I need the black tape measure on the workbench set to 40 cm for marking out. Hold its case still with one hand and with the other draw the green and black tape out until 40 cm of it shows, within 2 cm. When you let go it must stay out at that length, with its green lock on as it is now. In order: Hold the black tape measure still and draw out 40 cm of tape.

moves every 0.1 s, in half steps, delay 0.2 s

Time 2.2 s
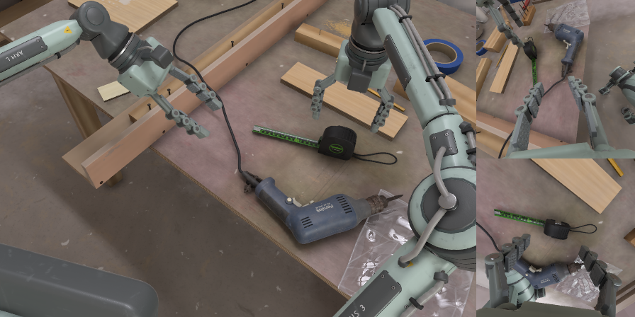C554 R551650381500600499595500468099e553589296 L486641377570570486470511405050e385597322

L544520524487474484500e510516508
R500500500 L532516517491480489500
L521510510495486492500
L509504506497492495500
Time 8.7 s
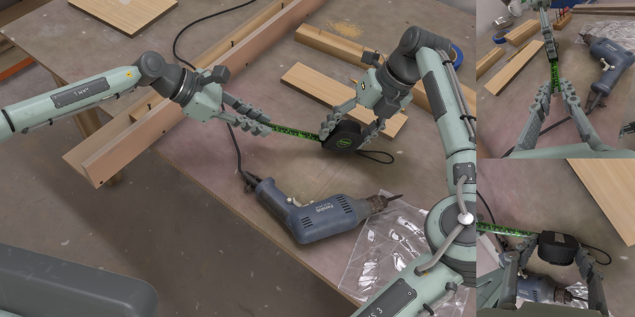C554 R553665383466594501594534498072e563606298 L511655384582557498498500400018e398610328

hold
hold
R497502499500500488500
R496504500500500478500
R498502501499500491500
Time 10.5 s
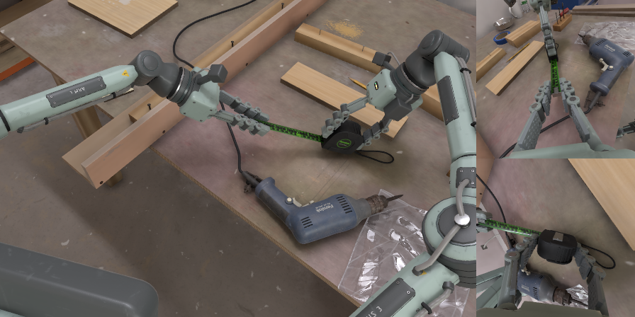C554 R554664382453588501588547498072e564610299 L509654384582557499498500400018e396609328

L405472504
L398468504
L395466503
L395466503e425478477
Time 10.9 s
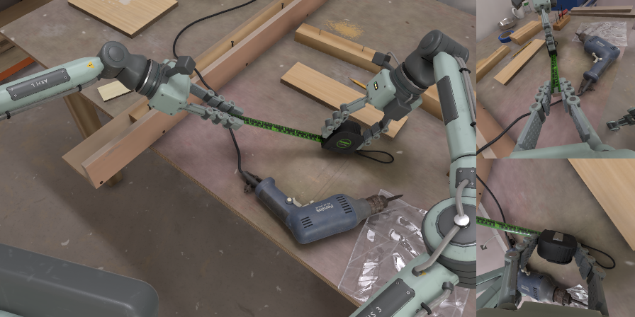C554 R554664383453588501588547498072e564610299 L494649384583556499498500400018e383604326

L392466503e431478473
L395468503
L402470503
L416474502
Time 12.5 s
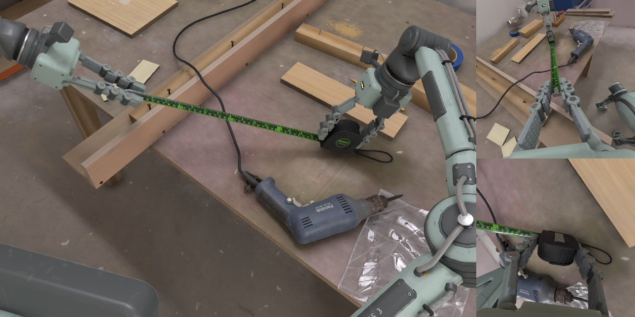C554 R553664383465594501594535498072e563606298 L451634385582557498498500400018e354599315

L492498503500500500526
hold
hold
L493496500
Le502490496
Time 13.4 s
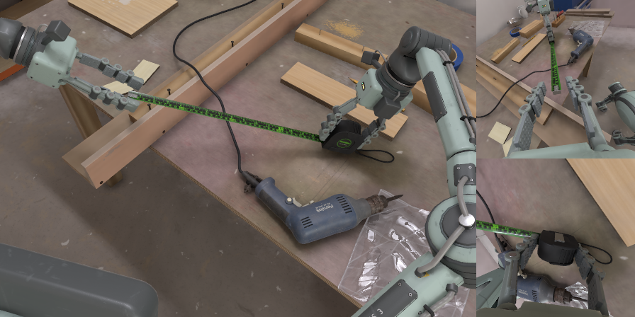C554 R553665382466594501594534498072e563606297 L450634385582557498498500400044e354598314

L483488499
L465472501
L447452503
R500498500500502500500 L443434501
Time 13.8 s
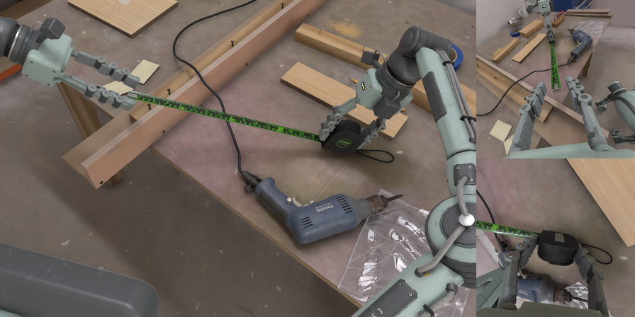C554 R553665383466594501594534498072e563606297 L447632385582557498498500400044e353598314

R500500500500506500500 L455422500
R501502497499514498500 L469428501
R501502497499520498500 L483452499e512480492
R499502498499524498500 L493474500e509486496
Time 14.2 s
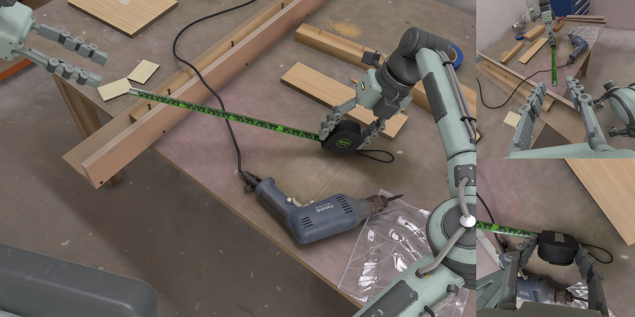C554 R553665382466594502594534495072e563606297 L437617385582557498498500400044e350595310

R500504500501526497500 L498490501
R499506498498522494500
R496508498497512488500
R497510499496506486500
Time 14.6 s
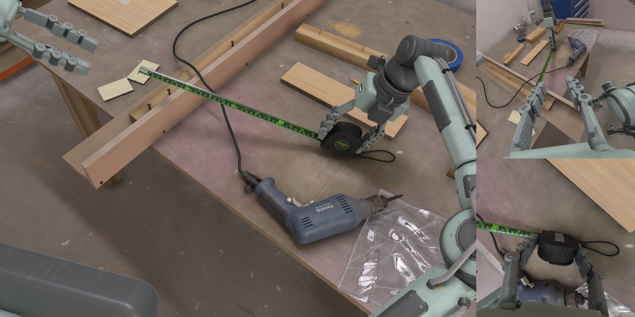C554 R553666382470595508592531477072e565605293 L435612385582557498498500400044e351592309

R497508502497502488500
R498506501497500492500
R499504498498500494500
R500502500
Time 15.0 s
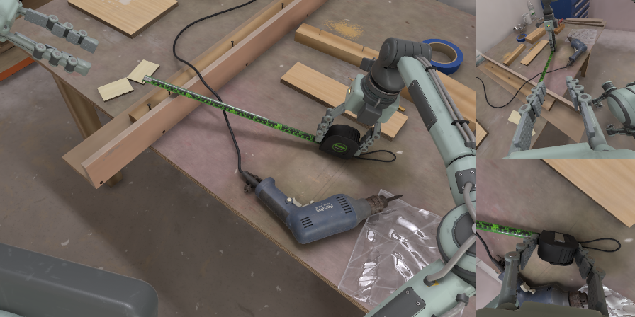C554 R552668382479598506594522472072e564603293 L435612385582557498498500400044e351592310

hold
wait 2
R499500498500500500526
hold
hold
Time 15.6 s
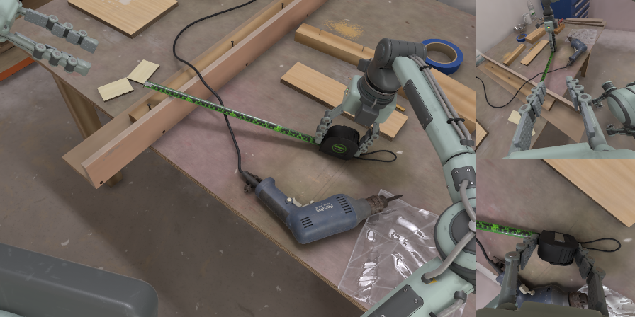C554 R553669382481598506594520472072e563602294 L435612385582557498498500400044e351592309

hold
hold
hold
hold
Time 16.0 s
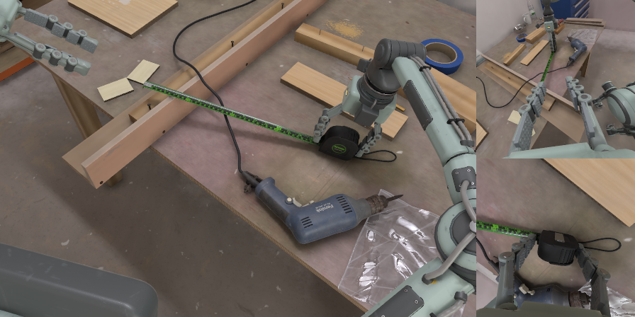C554 R552669382481598506594519472087e563602294 L435612385582557498498500400044e351592309

hold
R500494500
R503484501e493488500
R506462498
R511440495
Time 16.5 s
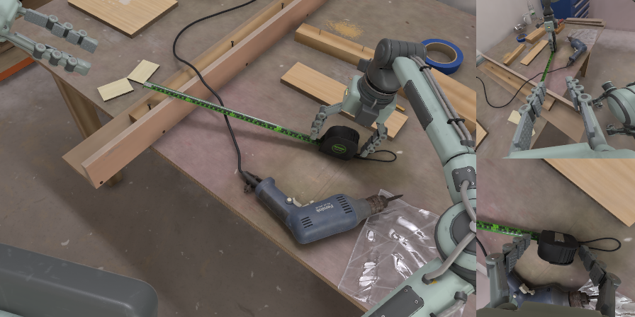C554 R552668382481598506594520472098e563602294 L435612385582557498498500400044e351592309

R514420496
R511408498
R506406498
R504414500
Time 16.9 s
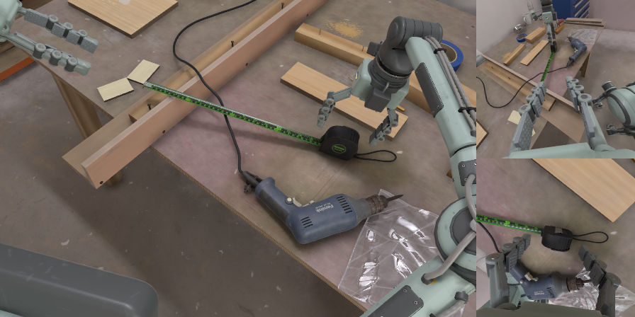C554 R555656381481598506594520472098e561598293 L435612385582557498498500400044e351592309

R500434500
R498458501
R500478500
R500492500
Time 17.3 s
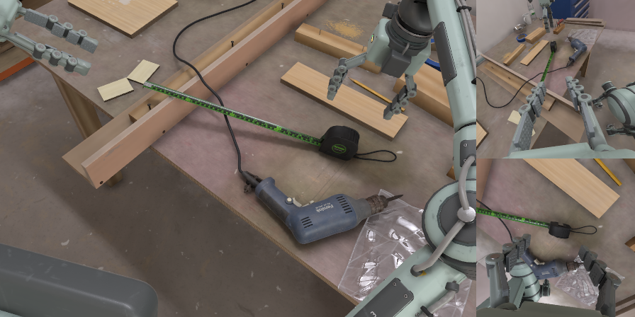C554 R556637381481598506594520472098e556592295 L435612385582557498498500400044e351592310

hold
hold
hold
hold
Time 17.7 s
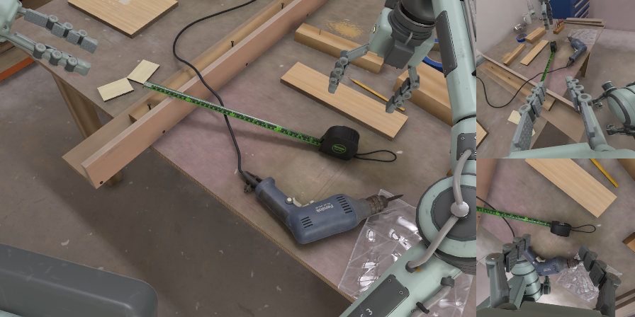C554 R555634381481598506594520472098e555591295 L435612385582557498498500400044e351592310

hold
hold
hold
hold
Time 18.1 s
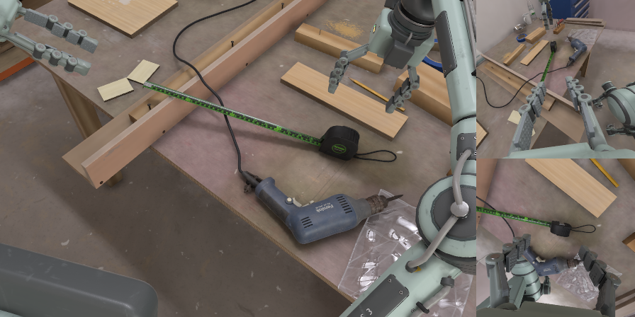C554 R555634381481598506594519472098e555591295 L435612385582557498498500400044e351592309

hold
hold
hold
hold
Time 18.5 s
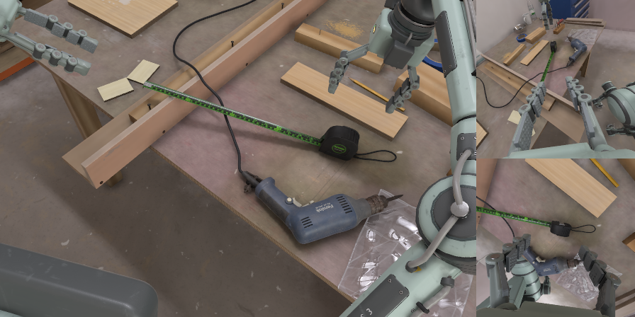C554 R555634381481598506594520472098e555591295 L435612385582557498498500400044e351592309

done
